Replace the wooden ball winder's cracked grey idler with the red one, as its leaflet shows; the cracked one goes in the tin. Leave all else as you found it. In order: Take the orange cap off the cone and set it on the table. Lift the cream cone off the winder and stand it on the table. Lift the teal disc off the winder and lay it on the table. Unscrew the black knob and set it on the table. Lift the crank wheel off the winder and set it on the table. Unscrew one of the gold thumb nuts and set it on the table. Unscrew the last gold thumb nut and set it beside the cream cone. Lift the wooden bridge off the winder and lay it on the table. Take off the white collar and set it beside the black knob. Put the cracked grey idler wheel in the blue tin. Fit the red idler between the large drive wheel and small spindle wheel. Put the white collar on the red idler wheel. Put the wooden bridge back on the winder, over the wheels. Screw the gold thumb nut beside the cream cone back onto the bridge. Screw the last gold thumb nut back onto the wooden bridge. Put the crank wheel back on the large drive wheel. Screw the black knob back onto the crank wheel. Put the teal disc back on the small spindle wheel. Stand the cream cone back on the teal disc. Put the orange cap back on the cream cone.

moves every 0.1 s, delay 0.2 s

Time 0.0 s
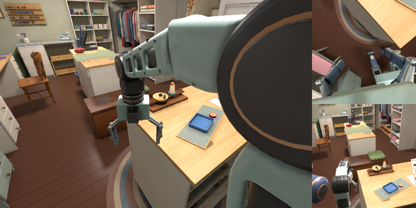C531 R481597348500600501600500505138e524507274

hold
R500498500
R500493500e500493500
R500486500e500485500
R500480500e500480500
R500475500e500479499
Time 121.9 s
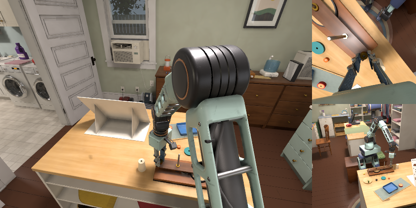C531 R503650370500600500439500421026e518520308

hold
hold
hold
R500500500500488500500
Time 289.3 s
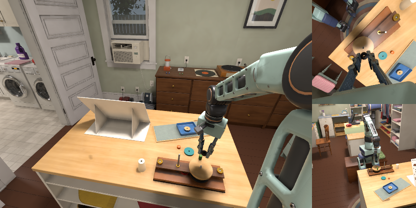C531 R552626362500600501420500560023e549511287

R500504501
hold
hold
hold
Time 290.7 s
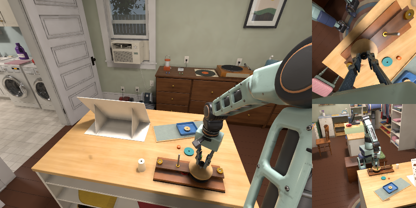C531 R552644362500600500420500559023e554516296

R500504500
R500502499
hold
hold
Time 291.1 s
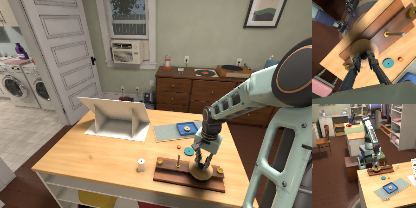C531 R552646362500600500420500559023e555517297

R500501499500505500500
R500501499500514500500
R501501499500532500500
R501501499500549500500
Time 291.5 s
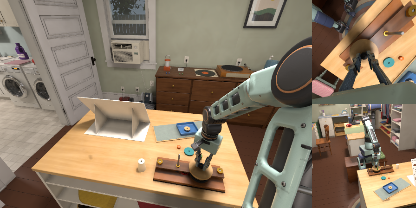C531 R552646362500600500423500564023e554517297

R501501499499556500500
R501501499499558500500
R501501499499558500500
R501501499499558500500
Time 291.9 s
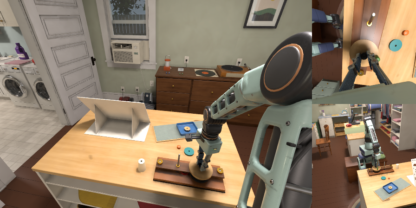C531 R552646362500600500484499599023e550516298

R501501498499558499500
R501501498499558500500
R502501498499557500500
R501501498499557500500
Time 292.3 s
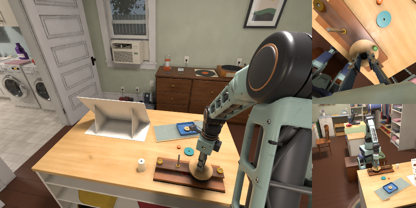C531 R552646362500600501574499568023e543515299

R501501498499557500500
R501501498498557500500
R501501498499557500500
R501501498499558500500
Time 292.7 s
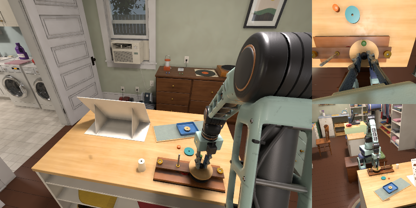C531 R552646362500600501600500499023e540515300

R501501498499558500500
R501501498499557500500
R501501498499557500500
R501501498499558500500
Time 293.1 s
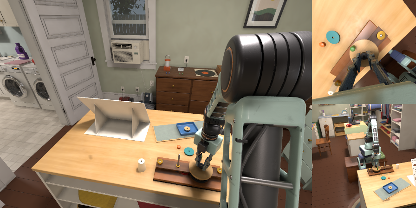C531 R552646362500600501564500423023e534515301

R501501498500557500500
R502501499500558500500
R502501499499558500500
R502501499500558500500
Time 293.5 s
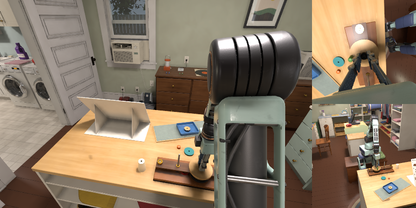C531 R552646362500600501483501401023e529516302

R502501499500558500500
R502501499499556500500
R502501499499542500500
R502501499499526499511
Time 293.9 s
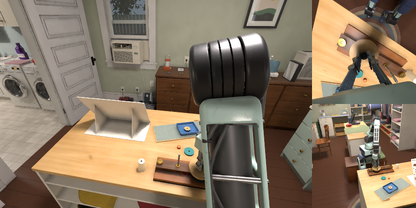C531 R552647362500600501414500449023e523517304

R502501499499513499500
hold
hold
R500500501500498500500
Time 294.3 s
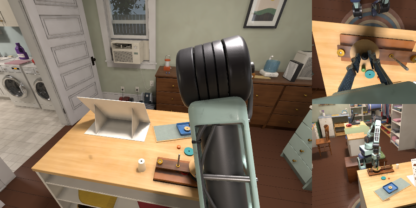C531 R552647361500600500402500481034e519519305

R500500501500488500500
R500500500500476500500
R500500500500461501500
R500500500500449501500
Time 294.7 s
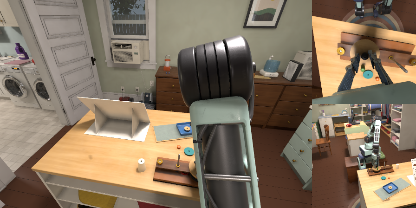C531 R552647362500600500405500469034e520519305

R500500500500445500500
R499499500500444500500
R499500500500443501500
R500500500500445501500
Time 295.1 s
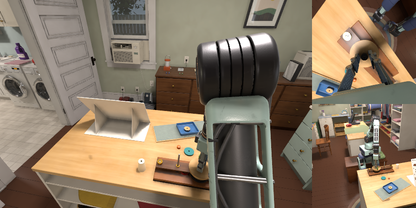C531 R552647362500600500453500412034e525517304

R500500500500445500500
R500500500500444500500
R500500500500443501500
R500500500500443501500
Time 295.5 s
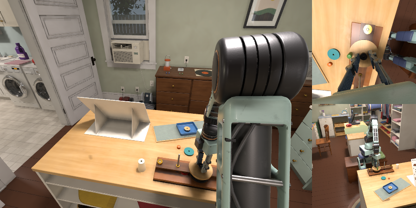C531 R552647362500600500535500406034e531516302

R500500500500444501500
R500500500500445500500
R500500500501444500500
R499500500500445501500
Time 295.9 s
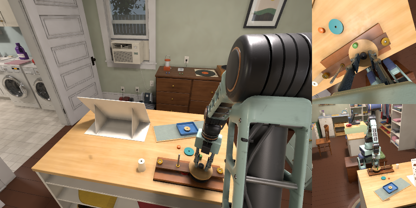C531 R552647362500600500597500477034e538516301

R499500500500443501500
R500500500500444500500
R500500499500444500500
R500500500500444501500
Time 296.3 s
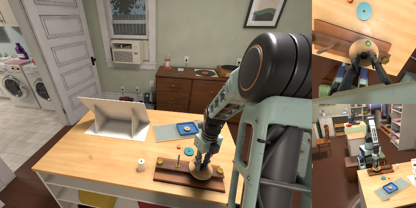C531 R552647362500600500587500550034e541516300

R500500500501445501500
R500500500501445500500
R499500500500444500500
R500501500500443500500
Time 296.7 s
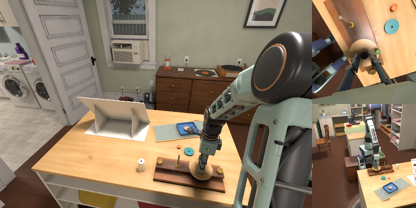C531 R552647361500600500520500598034e547516299

R500501500500444501500
R500500500500447501500
R500499500501460500500
R500500500501476500478
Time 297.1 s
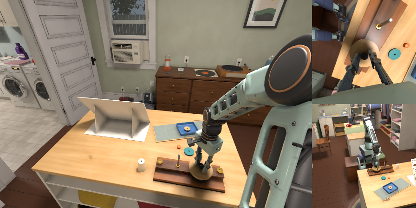C531 R552647362500600500439500579034e552517298

R500500500500489500500
hold
R500500500500500500500
hold
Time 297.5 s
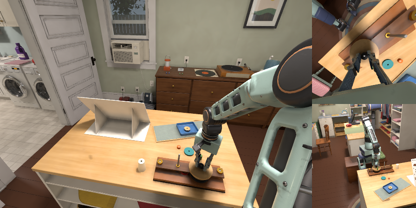C531 R552647362500600500417500556023e555517297

hold
hold
hold
R500500499500512500500
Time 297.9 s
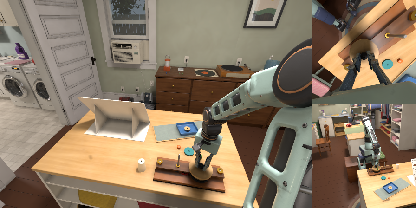C531 R552647362500600500417500556023e555517297

R500500499500525500500
R501500499500539500500
R501500499499551500500
R501500499499556500500
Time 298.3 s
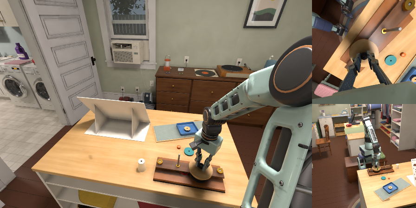C531 R552647362500600501441499581022e553517298

R501500499499556500500
R501500499499557500500
R501500499499557499500
R501500498499557500500
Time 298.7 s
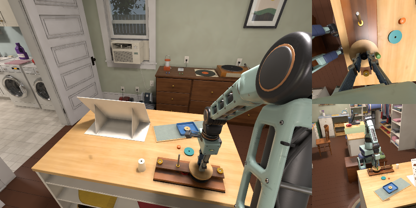C531 R552647362500600501511499599022e549516298

R502500498499558500500
R502500498498557500500
R502500498498557500500
R501500498499557500500
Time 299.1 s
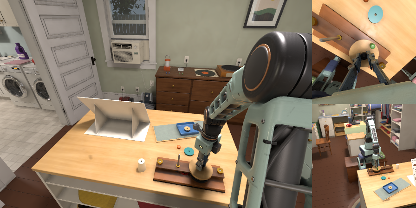C531 R552647362500600501583499556022e543515299

R501500498499556500500
R501500498499557500500
R501500498499557500500
R501500498499557500500
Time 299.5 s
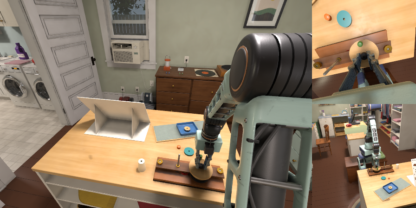C531 R552647362500600501597500474022e538515300

R501500498499557500500
R501500498499556500500
R501500498499557500500
R501500498499557500500
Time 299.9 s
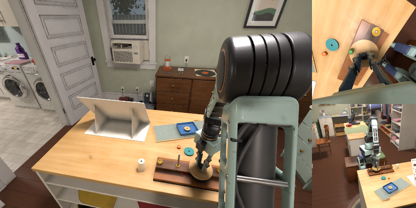C531 R552647362500600501534501406022e532516302

R501500499499557500500
R502500499499557500500
R502500499499557500500
R502500499499558500500
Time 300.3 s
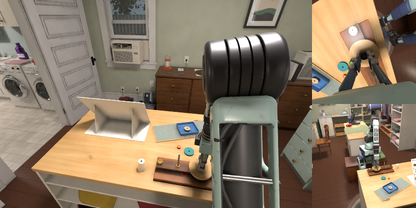C531 R552647362500600501452500412022e526517303

R502500499499555500500
R502500499499540500500
R502500499500525500511
R502500499500512500500
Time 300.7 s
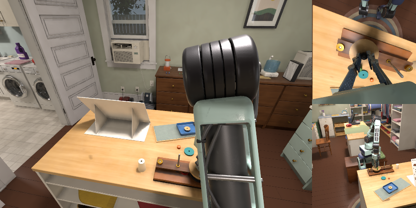C531 R552647362500600501406500465022e521518304

R502500500
hold
R500500500499498499500
R500500500499489500500
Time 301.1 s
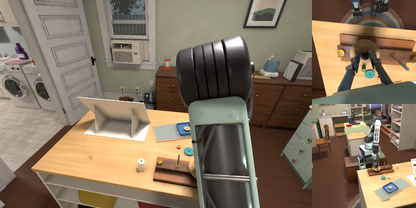C531 R552647362499600501402500481034e519519305

R499500500500476500500
R500500500500461500500
R500500500500450500500
R500500500500446501500
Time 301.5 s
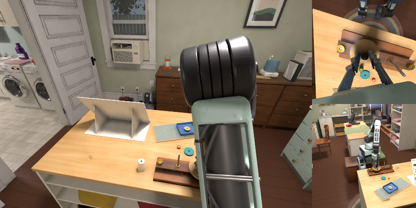C531 R552647361500600500411500455034e520518305

R500500500500444501500
R500500500500444500500
R499500500500444500500
R499500500500443501500
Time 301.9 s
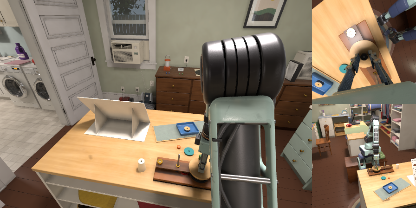C531 R552647362500600500472500404034e527517303

R500499500500444501500
R500500500500445501500
R500500500500444500500
R500500500500443500500
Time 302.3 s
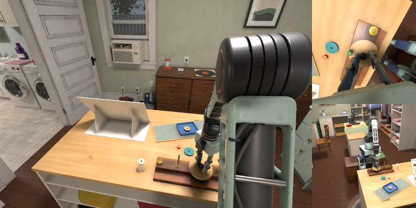C531 R552647362500600500554500416034e532516302

R500500500500444501500
R500500500500445501500
R500500500500444500500
R499500500501444500500
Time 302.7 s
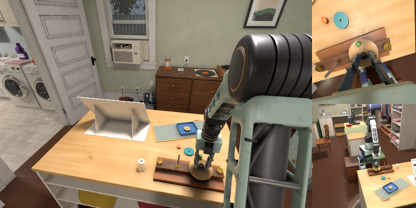C531 R552647362500600500600500498034e539516301

R500500500500445501500
R500500500500444501500
R500500500500444500500
R500500499501445500500
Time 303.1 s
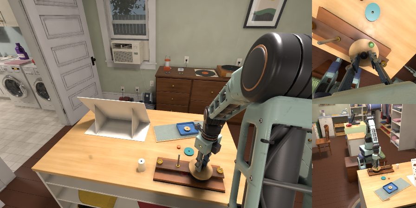C531 R552647362500600500574500567034e543516300

R500500500500444501500
R500500500500444500500
R499501500501445500500
R499500500501444501500
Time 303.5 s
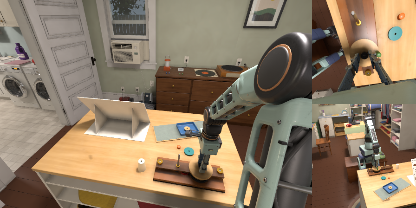C531 R552647362500600500498500600034e548516299

R500500500500447501500
R500500500500460500500
R500500500500475500478
R500500500500489500500
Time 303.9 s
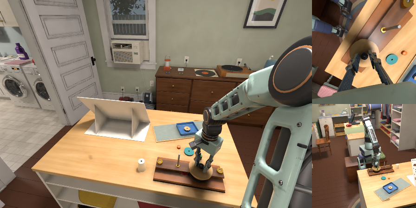C531 R552647362500600500427500568034e554517298

R500500500500497500500
hold
hold
hold
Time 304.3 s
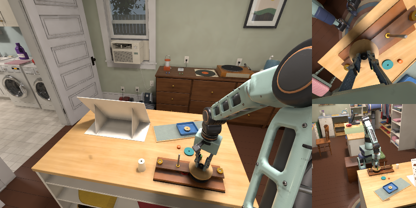C531 R552647362500600500417500555023e555517297

hold
hold
R501500499500512500500
R501500499500526500500
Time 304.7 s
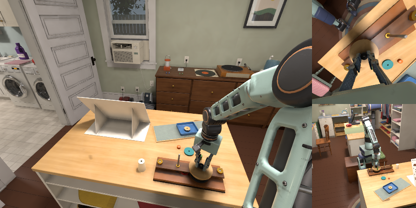C531 R552647362500600500417500556023e555517297

R501500499500540500500
R501500499500551500500
R501500499499555500500
R501500499499556500500
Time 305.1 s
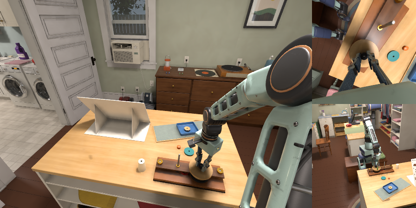C531 R552647362500600501460499591023e551517298

R501500499499558499500
R501500499499557499500
R502500498499558500500
R502500498499558500500
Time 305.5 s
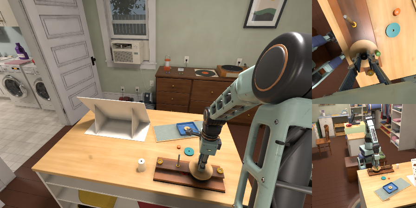C531 R552647362500600501532499595023e547516299

R502500498499557500500
R502500498499557500500
R502500498498557500500
R501500498498557500500
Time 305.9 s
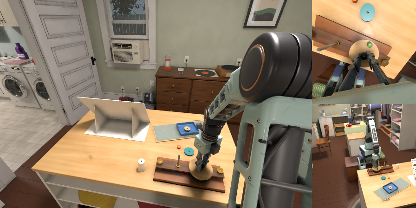C531 R552647362500600501593500538023e542515299

R501500498499557500500
R501500498499558500500
R501500498499557500500
R501500498499557500500
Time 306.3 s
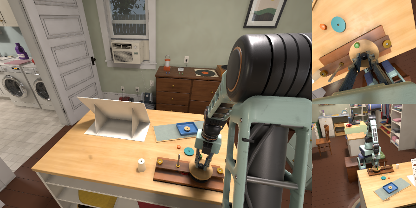C531 R552647362500600501589501455023e537516301

R501500498499557500500
R501500498499556499500
R501500498499557499500
R501500499499558500500
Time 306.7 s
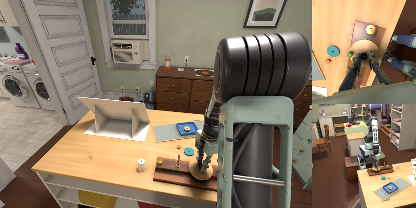C531 R552647362500600501524501403022e532516302

R501500499499558500500
R502500499499557500500
R502500499499557500500
R502500499499554500500
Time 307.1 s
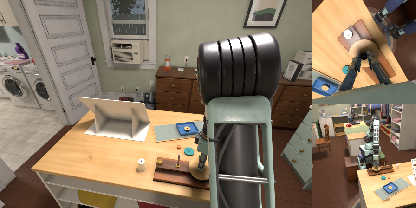C531 R552647362500600501433500426022e524517304

R502500499499540500500
R502500500499526500511
R502500500500513500500
hold
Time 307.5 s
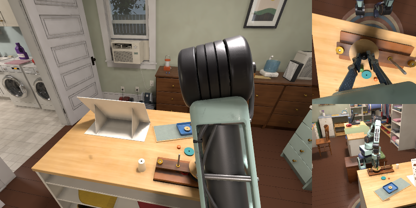C531 R552647362499600501404500473022e520519305

hold
R500500500499498499500
R500500500499488500500
R500500500500476500500
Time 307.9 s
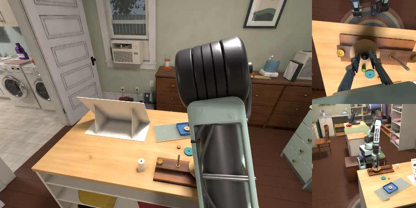C531 R552647362500600501402500480034e519519305

R500500500500464500500
R499500500500453500500
R500500500500449500500
R500500500500449501500
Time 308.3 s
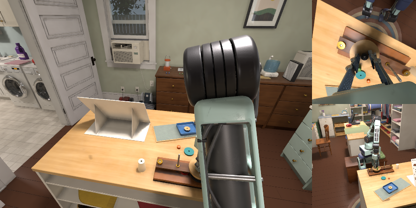C531 R552647362500600500420500440034e521518305

R500500500500448501500
R500500500500448500500
R500500500500448500500
R500499500500448501500
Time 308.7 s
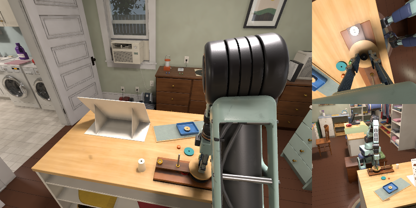C531 R552648362500600500486500401034e528517303

R500500500500448501500
R500500500500449500500
R499500500500448500500
R499500500500448501500
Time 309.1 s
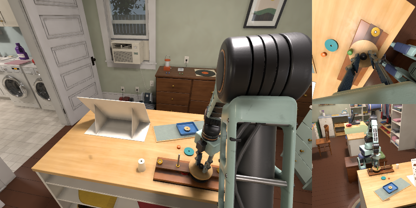C531 R552647362500600500561500421034e533516302

R500500500500448501500
R500500500500447500500
R500500500500448500500
R500500500500448501500
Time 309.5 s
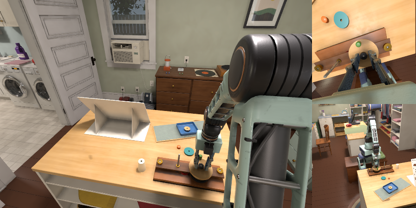C531 R552647362500600500599500488034e538516301

R500500500500449501500
R500500500501452500500
R499500500501463500500
R500500499500477500478
